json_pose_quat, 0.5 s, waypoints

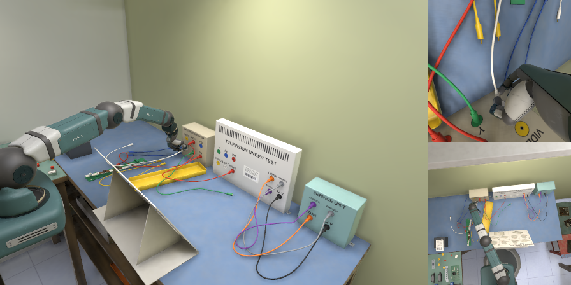R 806 237 46, 65 -40 -65, -9 81 -58, 1, tips 18 34 107, 19 55 108, 6 45 63. Base. Camera 16 -795 720, 63 65 -43, 73 -68 5
{"arm": {"position": [0.806, 0.237, 0.046], "rotation": [0.316, -0.145, 0.897, -0.272], "gripper": 0.001, "thumb": [0.018, 0.034, 0.107], "index": [0.019, 0.055, 0.108], "middle": [0.006, 0.045, 0.063]}, "base": [0.000, 0.000, 0.000]}

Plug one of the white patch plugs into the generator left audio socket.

{"arm": {"position": [0.813, 0.239, 0.045], "rotation": [0.317, -0.146, 0.897, -0.272], "gripper": 0.000, "thumb": [0.018, 0.040, 0.104], "index": [0.020, 0.049, 0.105], "middle": [0.006, 0.044, 0.063]}}
